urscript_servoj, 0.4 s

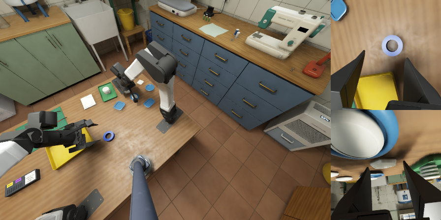R joints 8 5 132 2 98 9, 440 -265 878, 66 -4 -75, 7 100 0, 63. L joints 37 -6 121 45 72 95, 257 35 966, 6 -43 -90, -81 50 -29, 75. Camera -116 -51 1489, 33 -38 -86, -75 -66 0
servoj([0.1323, 0.0873, 2.3023, 0.0341, 1.7026, 0.1500]) # right
rq_move(42) # right
servoj([0.6445, -0.0992, 2.1204, 0.7916, 1.2596, 1.6641]) # left
rq_move(0) # left

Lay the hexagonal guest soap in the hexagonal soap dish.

servoj([0.1347, 0.0960, 2.3085, 0.0209, 1.7043, 0.1518]) # right
